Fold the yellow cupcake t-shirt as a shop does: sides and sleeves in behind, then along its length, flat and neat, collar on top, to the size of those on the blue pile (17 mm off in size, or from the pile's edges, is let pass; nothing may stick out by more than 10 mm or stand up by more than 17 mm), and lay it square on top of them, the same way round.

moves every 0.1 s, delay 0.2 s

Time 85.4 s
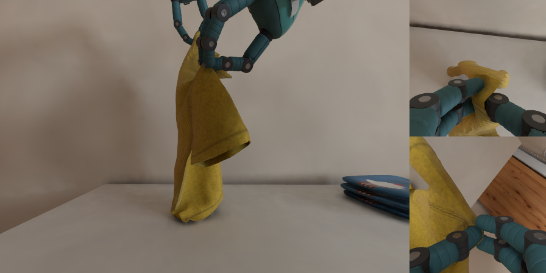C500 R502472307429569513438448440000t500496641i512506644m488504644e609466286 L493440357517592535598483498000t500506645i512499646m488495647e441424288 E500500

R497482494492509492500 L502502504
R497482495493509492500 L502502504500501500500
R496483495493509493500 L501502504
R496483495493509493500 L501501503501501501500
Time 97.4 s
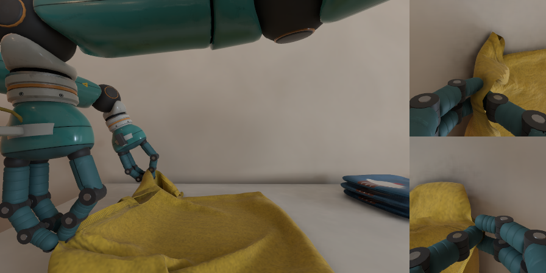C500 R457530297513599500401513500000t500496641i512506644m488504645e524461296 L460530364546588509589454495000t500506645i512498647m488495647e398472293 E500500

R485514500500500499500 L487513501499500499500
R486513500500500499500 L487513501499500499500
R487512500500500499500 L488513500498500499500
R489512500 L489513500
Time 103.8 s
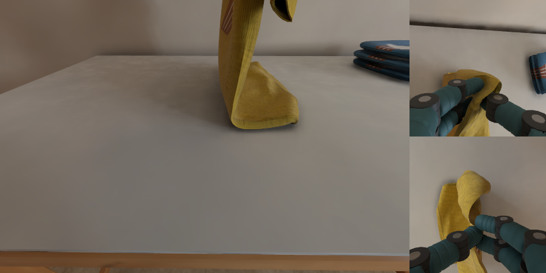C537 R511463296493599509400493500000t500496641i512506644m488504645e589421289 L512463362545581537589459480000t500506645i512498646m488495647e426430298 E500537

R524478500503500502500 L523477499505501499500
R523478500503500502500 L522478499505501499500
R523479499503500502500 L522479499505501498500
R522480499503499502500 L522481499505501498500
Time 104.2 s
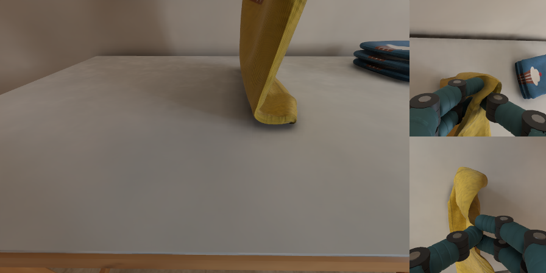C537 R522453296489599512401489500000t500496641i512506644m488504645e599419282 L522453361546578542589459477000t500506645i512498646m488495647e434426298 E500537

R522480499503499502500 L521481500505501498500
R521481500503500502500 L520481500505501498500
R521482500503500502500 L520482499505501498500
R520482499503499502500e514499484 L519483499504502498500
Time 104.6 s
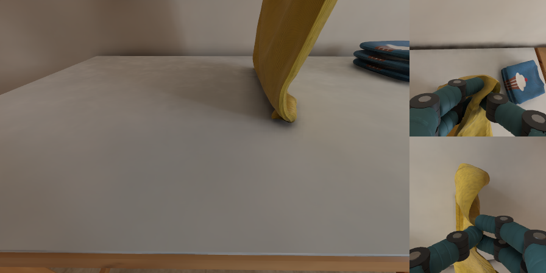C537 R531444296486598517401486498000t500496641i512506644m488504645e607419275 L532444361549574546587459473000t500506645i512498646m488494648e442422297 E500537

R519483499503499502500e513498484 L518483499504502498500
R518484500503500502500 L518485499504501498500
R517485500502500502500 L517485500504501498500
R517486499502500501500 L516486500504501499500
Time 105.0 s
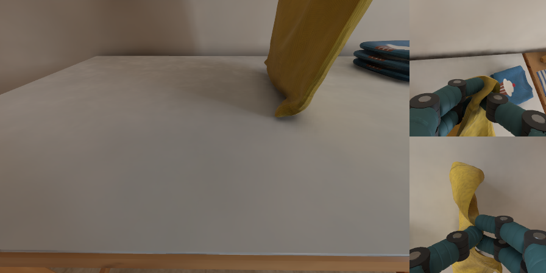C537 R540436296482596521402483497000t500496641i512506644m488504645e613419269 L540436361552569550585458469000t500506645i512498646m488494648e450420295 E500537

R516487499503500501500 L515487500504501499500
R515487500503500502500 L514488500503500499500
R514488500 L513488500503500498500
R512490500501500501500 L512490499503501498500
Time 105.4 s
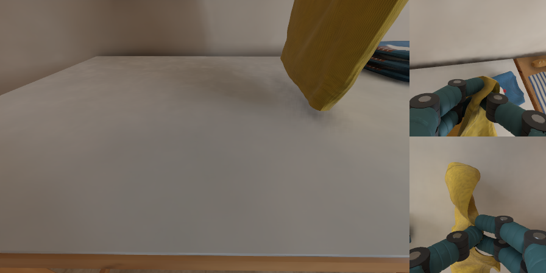C537 R548429296480595525402480496000t500496641i512506644m488504644e618420263 L548429361554565553584458465000t500506645i512498646m488494648e459418292 E500537

R507494500 L507494500
R502498500501500500500
hold
hold
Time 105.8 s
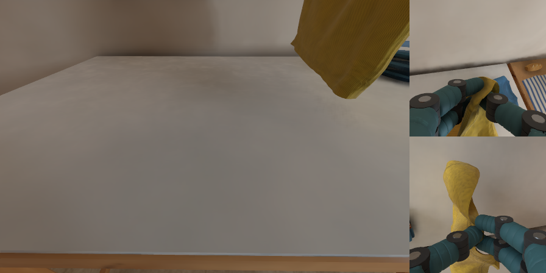C537 R553426296478594527402479495000t500496641i512506644m488504644e619420261 L552426361556562555583458463000t500506645i512498646m488494648e462417291 E500537

L500500500
hold
hold
hold
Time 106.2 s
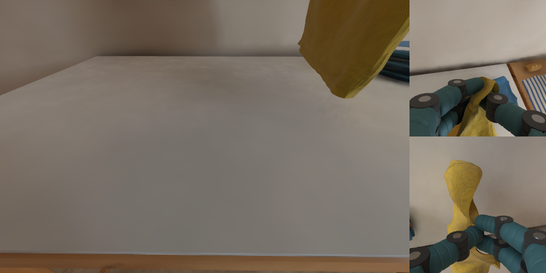C537 R553426296478594527402479495000t500496641i512506644m488504644e619420261 L552426361556562555583458463000t500505645i512498646m488494648e462417291 E500537

hold
hold
hold
hold
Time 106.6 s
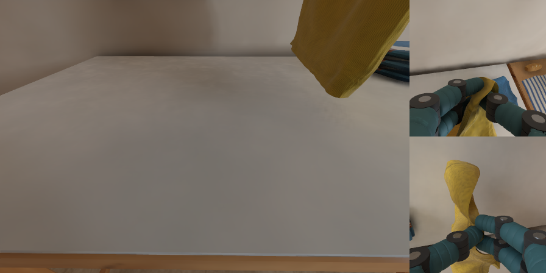C537 R553426296478594527402479495000t500496641i512506644m488504644e619420261 L552426361556562555583458463000t500505645i512498646m488494648e462417291 E500537

hold
hold
hold
hold
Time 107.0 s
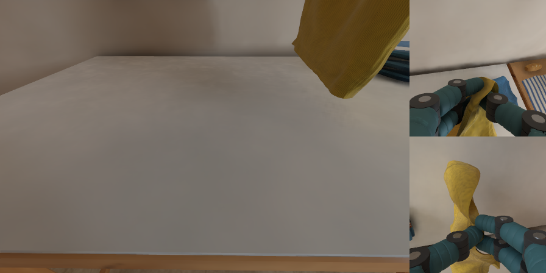C537 R553426296478594527402479495000t500496641i512506644m488504644e619420261 L552426361556562555583458463000t500505645i512498646m488494648e462417291 E500537

hold
hold
hold
R499501500 L499501500500500501500
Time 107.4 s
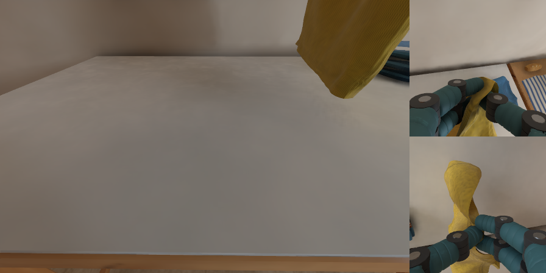C537 R553426296478594527402479495000t500496641i512506644m488504644e619420261 L552426361556562555583458463000t500505645i512498646m488494648e462417291 E500537

R492505500499500499500 L493506500498499501500
R483509500497500498500 L487511500497499502500
R478512500496500498500 L482515501496499502500
R477513501496500498500 L481517501495498502500
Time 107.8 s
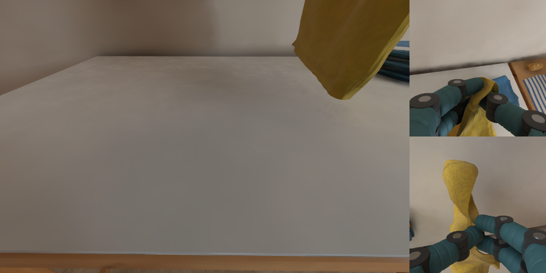C537 R551427296479594527402479495000t500496641i512506644m488504644e618420262 L551427361555564554583458464000t500505645i512498646m488494648e461418292 E500537

R476514501496501497500e485494514 L480519501495498503500
R474516500496501497500 L479519500494498504500
R473518500497500498500 L477521500494498503500
R473520500497500498500 L476522501494498503500
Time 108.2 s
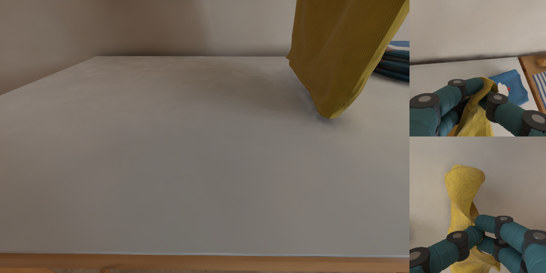C537 R541432296483596521402483497000t500496641i512506644m488504645e612418269 L543434361552569551586459469000t500505645i512498646m488494648e453419294 E500537

R472521500497500498500 L475523501494499503500
R471522500497500498500 L474523500494499502500
R470525501497500499500 L473525501494499502500e475507502
R470526501497500499500e478501516 L472526501494499502500
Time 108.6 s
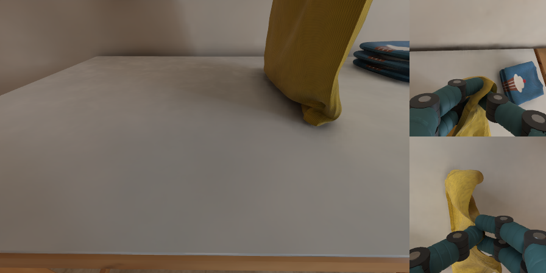C537 R529441295486598516401486498000t500496641i512506644m488504645e604417276 L533444361547575546588461475000t500505645i512498646m488494648e445422297 E500537

R470528500498501498500e476501516 L471528501494499502500
R468528500498501498500e473502517 L470528501494499503500
R468530501497500498500 L469529501493499503500
R468530501497500498500 L469528501493499502500
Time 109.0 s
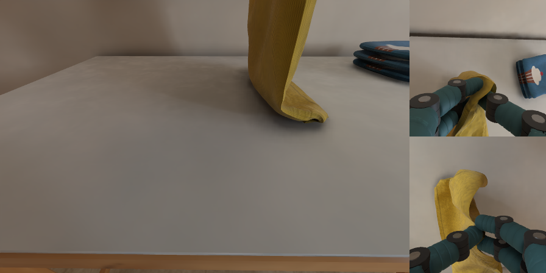C537 R516452296489599512401489499000t500496641i512506644m488504645e594418284 L520455361544580540590461480000t500505645i512498647m488494648e434426298 E500537

R467532500497500498500 L469530501493499502500
R467531500497500498500 L469530501494499503500
R467531500497500498500 L468530502494499502500
R467531500498500498500e465509511 L468530501494500501500
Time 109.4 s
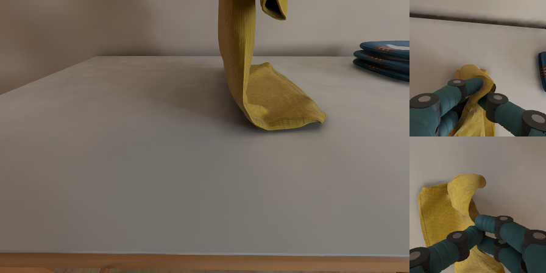C537 R502466296493599508400493500000t500496641i512506644m488504645e580421292 L507469361541586532591462485000t500505645i512498647m488494648e424431299 E500537

R466531501498500498500e464509509 L468530501494500500500
R466531500499501498500 L468530501495500499500
R467531500499501498500 L468530501495500498500
R467530500499500498500 L468530501495501498500
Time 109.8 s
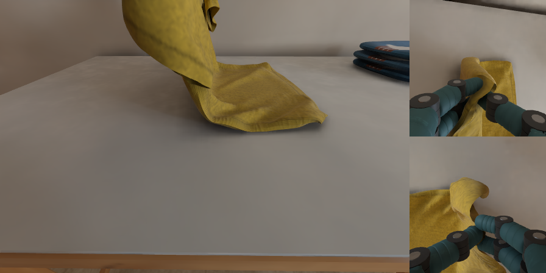C537 R487480296497600504400497500000t500496641i512505644m488504645e564426298 L493482362539589525592463489000t500505645i512498647m488494648e415438298 E500537

R468530500499500498500 L469529501495501498500
R469530500499500498500 L470529501496500498500
R470529501499500498500 L471528501496500498500
R470528500e466515496 L471527501496500499500
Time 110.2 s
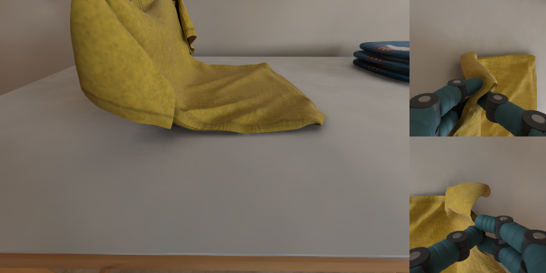C537 R473494296500600502400500501000t500496641i512505644m488504645e548433300 L479495362542589518591459491000t500505645i512498647m488494648e405446296 E500537

R471527500499500499500e467514494 L472526501496500499500
R473525500499500498500 L473525501496501498500
R474525500500500498500 L474523501496501498500
R475525501500500498500 L475522501497500499500
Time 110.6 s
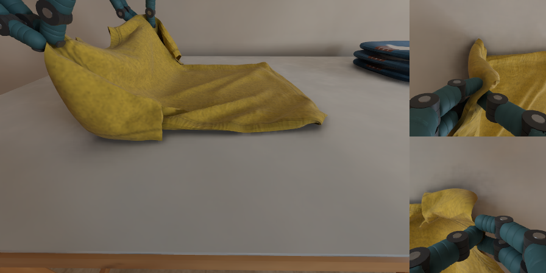C537 R460506296504600500400504501000t500496641i512505644m488504645e533440298 L466507362544589513590457493000t500505645i512497647m488494648e399453293 E500537

R477523500 L477521500498500499500
R478521500500500499500 L478520500498500499500
R479520500501500498500 L480519500498500499500
R481519500 L480517501498500499500e497507498
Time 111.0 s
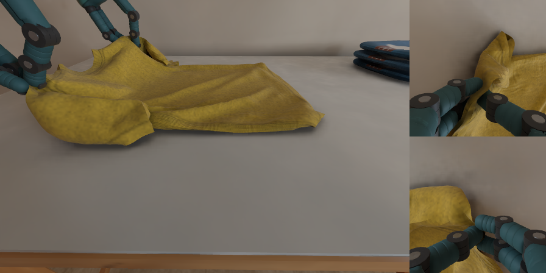C537 R449517296507600499400507501000t500496641i512505644m488504645e519448294 L455517362546588508589454494000t500505645i512497647m488494648e395459291 E500537

R483517500500500499500 L482516501498500499500e498506498
R485515500500500499500 L485514500498500499500e499506499
R491510500 L491509500
R497503500
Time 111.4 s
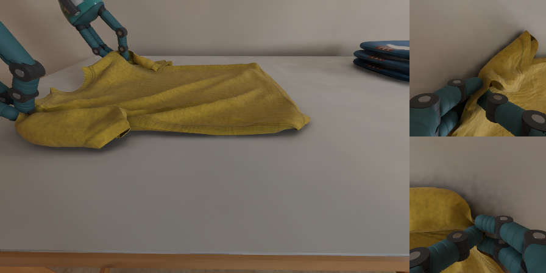C537 R441525296509600499400509501000t500496641i512505644m488504645e509455288 L446524363547588506588453496000t500505645i512497647m488494648e394462290 E500537

hold
hold
hold
hold
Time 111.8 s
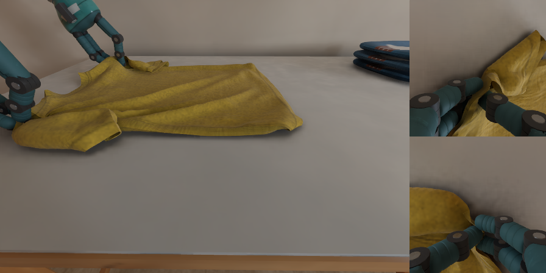C537 R438527296510599500401510501000t500496641i512505644m488504645e506457285 L444527362548588505588452496000t500505645i512497647m488494648e394464290 E500537

L498500500
L496500500
L494501501
L493501502
L493501502
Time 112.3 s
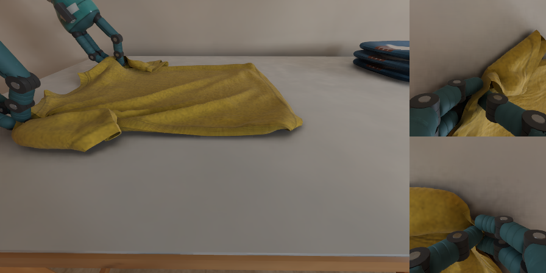C537 R438527296510600500400510501000t500496641i512505644m488504645e506457286 L443527362548588505588452496000t500505645i512497647m488494648e393464290 E500537

L494501501
L494501501
L495500501
hold
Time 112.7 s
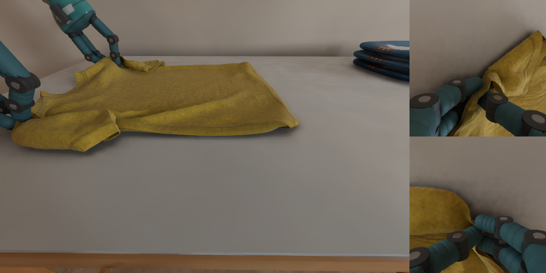C537 R438527296510600500400510501000t500496641i512505644m488504645e506457286 L440527363548588505588452496000t500505645i512497647m488494648e393464289 E500537

L499500500
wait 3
R499500500t500518489i500483491m500484491 Lt500473483i500520487m500524486
R498500500t500505497i500495497m500496497 L499500500t500489492i500506494m500509493
R498500500t500488503i500511501m500512501 L497499500t500509499i500488499m500491498
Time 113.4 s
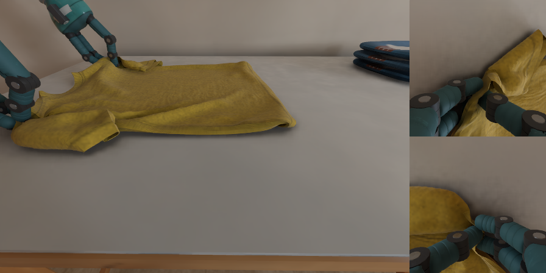C537 R438527296510600500400510501000t500496641i512505644m488504645e506457286 L439527363548588505588452496000t500505645i512497647m488494648e393464289 E500537

R498499500t500480504i500517502m500518502 L497499500t500519501i500481500m500483499
R498499500t500477505i500519503m500519502 L497499500t500521502i500480500m500482500
R498499500t500487502i500511501m500511501 L497499500t500514502i500486501m500487501
R498499500t500496500m500504500 L497500500t500505500i500495500m500495500
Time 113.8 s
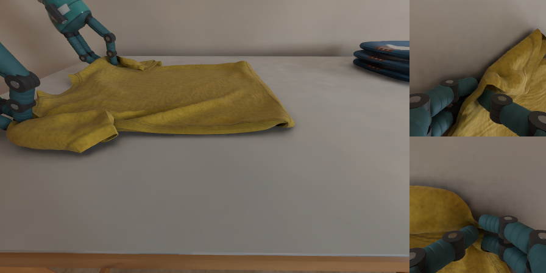C537 R437527296510600500400510501016t500483644i512516646m488516646e505457285 L438527363548588505588452496015t500516644i512485646m488484646e393464289 E500537

R497499500i500501500 L497500500
Rt500501500i500499500 L497499500t500499500
R498500500 L497499501t500496499i500503499m500503499
R498500500i500499500 L497499501t500492498i500506499m500506499
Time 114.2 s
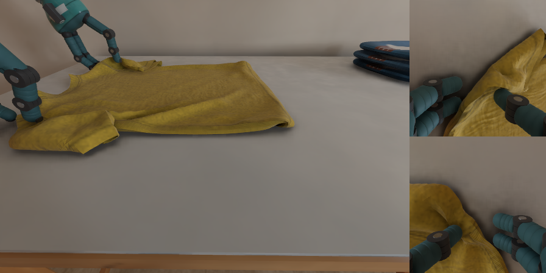C537 R436527296510600500400510501031t500476645i512524646m488523646e504457284 L437527363548588505588452496032t500525645i512476646m488476646e392464289 E500537

L498499500t500490497i500507498m500507498
Lt500503501i500498501m500498501
Lt500506502i500496501
hold
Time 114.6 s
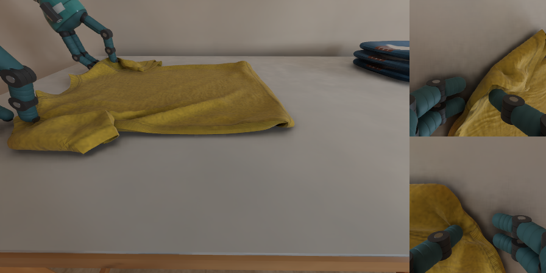C537 R436527296510599500401510501030t500476645i512523646m488523646e503457283 L436527363548588505588452496020t500518643i512481645m488481645e392464289 E500537

Lm500498501
Rt500497500i500503500m500503500 Lt500503500i500497500m500497500
R498496500t500493500i500507500m500507500 L495499500t500507500i500493500m500493500
R495492500 L490497500t500507500
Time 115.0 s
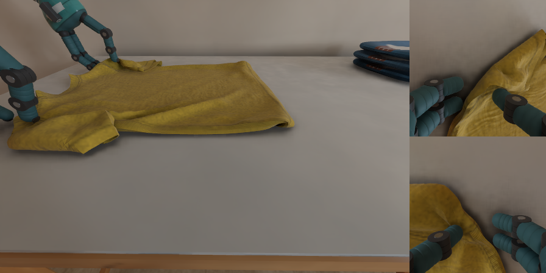C537 R436527296510600500401510501030t500476645i512523646m488523646e503457283 L436527363548588505588452496030t500524645i512477646m488477647e392464289 E500537

R494489500 L486494500
R495488500t500498500i500503500 L485492500i500497500
R497485500t500491500i500509500m500509500 L487490501t500509500i500491500m500491500
R498484500m500508500 L489488500
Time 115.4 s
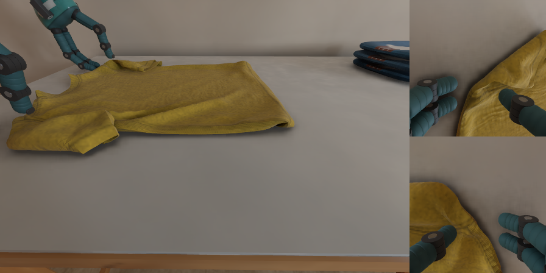C537 R434523296510600500401510501043t500469645i512529646m488530647e501456282 L431525363548588505588452496043t500531645i512471646m488471647e391464288 E500537

R500483500 L491486500
R501483500 L493484500
R501484500e501489500 L496482500
R502485500e500487500 L497482500
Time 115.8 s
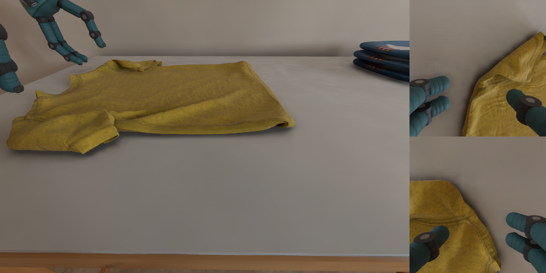C537 R434515296510599500401510501059t500461645i512537646m488537646e501452281 L426518364548588505588452496059t500539645i512463646m488463646e390461287 E500537

R503486500e503490502 L498484500
R503488500e503494503 L499485500
R501493500e501495500 L500491500
R500497500e500496499 L500496500
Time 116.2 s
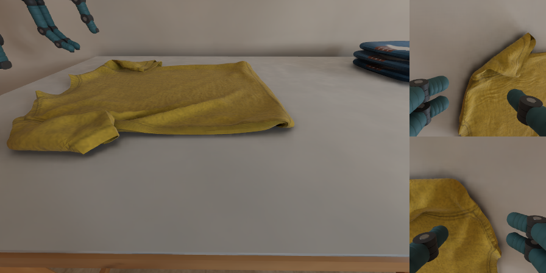C537 R434510296510600500401510501060t500461645i512538646m488537646e502448281 L425512364548588505588452496060t500539645i512463646m488462646e390458287 E500537

hold
hold
R510494501500498500500 L503494498501500501500t500502500i500497500m500497500
R520488501500496501500 L505487495503499502500t500511500i500489500m500489500
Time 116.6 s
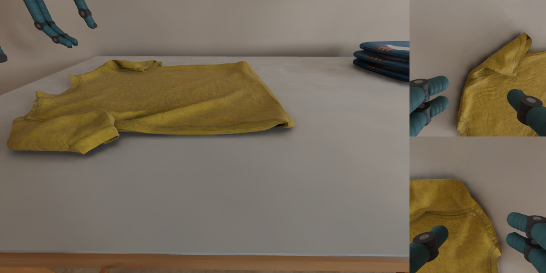C537 R434509296510599500401510501060t500461645i512538646m488537646e502447281 L425510364548588505588452496060t500539645i512463646m488462646e390457287 E500537

R526485500499495502500 L507482493504499503500t500519500i500481500m500481500
R527484499499494501500 L508482493504499504500t500523500i500476500m500476500
R529483500500494501500 L508481493504499504500t500527500i500473500m500473500
R531482501500494502500 L509480492504499504500t500518500
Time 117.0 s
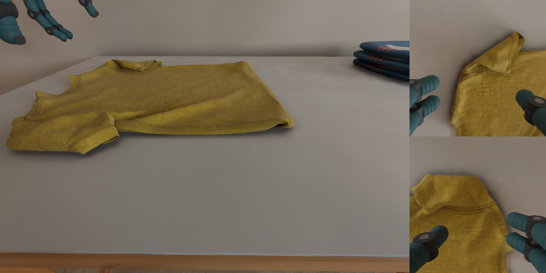C537 R443503296508600500400508495060t500461645i512538646m488537646e511443288 L428504361545589509590456495086t500552646i512449647m488449647e387454284 E500537

R533482502499493502500 L510478491505499504500
R534482502499493501500e537488512 L511477491505499504500t500503500e495493494
R536483502499493501500 L511476490505499505500
R537485502499492502500 L512476490505499505500t500501500
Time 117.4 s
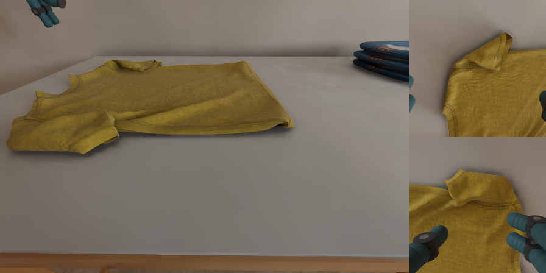C537 R457496297505600501401505485060t500461645i512538646m488537646e527438295 L432495358539591516592462494126t500574646i512426647m488426647e383448280 E500537

R538488502499492502500 L514475490505499505500
R539489503499492502500e542494505 L514474490506499505500e501477493
R540493503500490502500 L515473489506499506500
R540497503501488503500 L516473488506499506500
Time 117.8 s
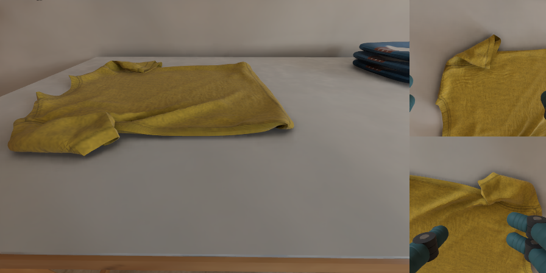C537 R473490297502600500404502473060t500461645i512538646m488537646e545435300 L437485354531592524595470493126t500575646i512426647m488426647e382444277 E500537

R541499504502486504500 L516473489506499506500
R541500505503484505500 L516473489506498505500
R541500505503483505500 L517473489505498505500
R540501505503483505500e551508490 L518473489504499504500
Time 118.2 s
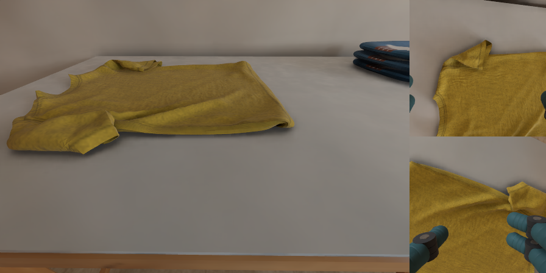C537 R491488299496600503411497455060t500461645i512538646m488537646e565435301 L444473349522592534597479492126t500575646i512426647m488426647e383436275 E500537

R540501506504483505500e551508486 L519473489504499503500
R540502507504484505500e550509482 L518474489504498503500
R539503508503484505500e548509479 L518475489503498503500
R538503508503483505500 L519475490503499503500
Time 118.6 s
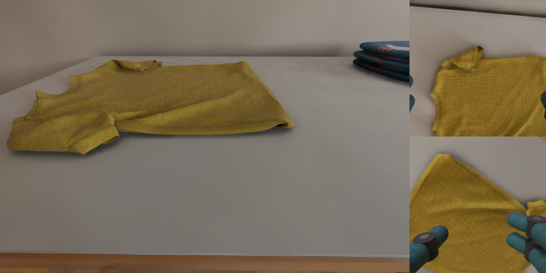C537 R508488302486599506426494433060t500461645i512538646m488537646e588438296 L451461345516590540599485493126t500575646i512426647m488426647e386430276 E500537

R537504508503483505500 L519476490504499503500
R535504509503484505500 L519477490504498503500
R534505509503485505500 L518477490503498503500
R533506509503485505500 L518478491503499503500e517483503
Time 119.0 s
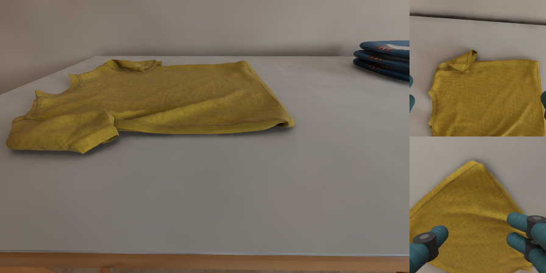C537 R525489306477597506445492417060t500461645i512538646m488537646e608443285 L459450340511588546599490495126t500575646i512426647m488426647e392424278 E500537

R531506509503486505500 L518480492503499503500
R529507509503487505500 L517481492503499502500
R527508509503487504500 L516482492503498502500
R526507509503488504500 L516483493503499502500
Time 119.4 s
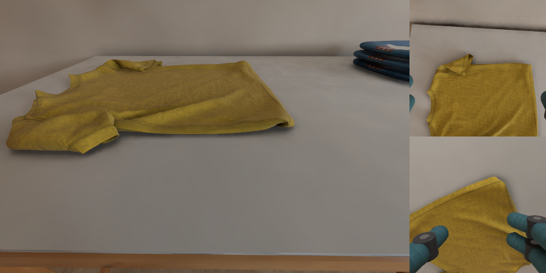C537 R539492309468595505465493407060t500461645i512538646m488537646e622447273 L467440336506586550600495497126t500575646i512426647m488426647e399417280 E500537

R524507508503489504500 L515484493503499502500
R522508508503489503500 L514485494503499502500
R519508508502490503500 L512487494502499502500
R517507507502492502500 L511489495501499502500
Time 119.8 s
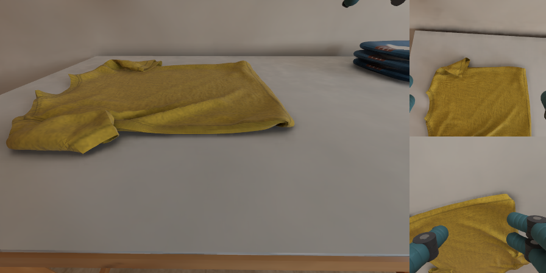C537 R550495313462592502482495402060t500461645i512538646m488537646e628448264 L474433333503584554600498498126t500575646i512426647m488426647e406412281 E500537

R510504503501495501500e503498494 L507493498
Re501496497 L502498499501500500500
hold
R499501500
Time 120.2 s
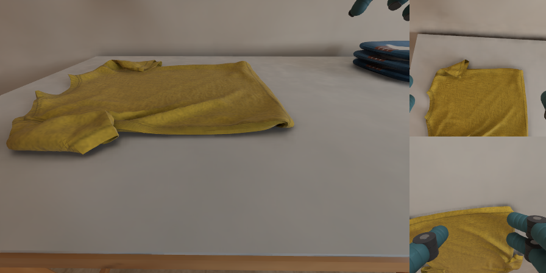C537 R555498315459591500492497400060t500461645i512538646m488537646e630449260 L478429332500583555600500499126t500575646i512426647m488426647e411409281 E500537

hold
hold
B500498500
B501493500
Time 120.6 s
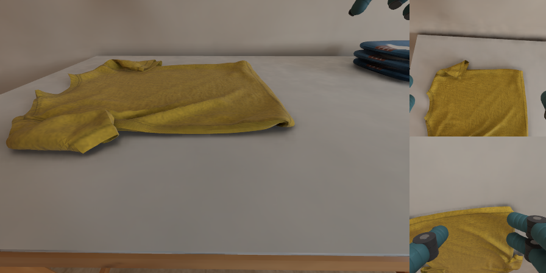C537 R555498315459591500492497400060t500461645i512538646m488537646e630448260 L478429332501583556600500499126t500575646i512426647m488426647e411409281 E500537

B503486500
B504479500
B505474500
B506470500
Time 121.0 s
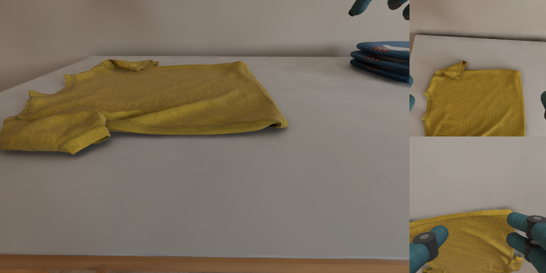C537 R555497315460592500492497400060t500461645i512538646m488537646e629448260 L477429332501583556600499499126t500575646i512426647m488426647e410409281 E500537

B507467500
B507467500
B506469499
B505472499
